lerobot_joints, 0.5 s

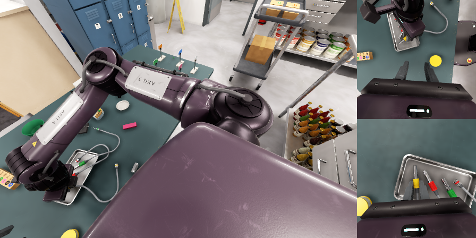R joints 91 1 -115 82 -49 -11 132, 507 110 25, 29 23 -93, 63 -78 1, 15. L joints 98 74 -99 122 -66 8 48, 436 224 147, 16 -35 -93, -99 -1 -17, 42. Torso joints 611. Base. Camera 92 -59 610, 29 -49 -83, -86 -51 0
{"right_j1.pos": 91.3, "right_j2.pos": 0.9, "right_j3.pos": -115.2, "right_j4.pos": 82.5, "right_j5.pos": -49.3, "right_j6.pos": -10.9, "right_j7.pos": 132.2, "right_grip.pos": 13, "left_j1.pos": 97.8, "left_j2.pos": 74.2, "left_j3.pos": -98.8, "left_j4.pos": 121.5, "left_j5.pos": -66.4, "left_j6.pos": 7.6, "left_j7.pos": 47.6, "left_grip.pos": 38, "t1.pos": 611.0, "forward.pos": 0.0, "left.pos": 0.0, "turn_left.pos": 0.0}

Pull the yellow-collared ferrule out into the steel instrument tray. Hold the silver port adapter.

{"right_j1.pos": 90.8, "right_j2.pos": 0.8, "right_j3.pos": -115.3, "right_j4.pos": 81.9, "right_j5.pos": -49.1, "right_j6.pos": -10.9, "right_j7.pos": 132.0, "right_grip.pos": 22, "left_j1.pos": 97.8, "left_j2.pos": 74.2, "left_j3.pos": -98.8, "left_j4.pos": 121.5, "left_j5.pos": -66.4, "left_j6.pos": 7.7, "left_j7.pos": 47.6, "left_grip.pos": 38, "t1.pos": 611.0, "forward.pos": 0.2, "left.pos": -0.2, "turn_left.pos": 0.0}
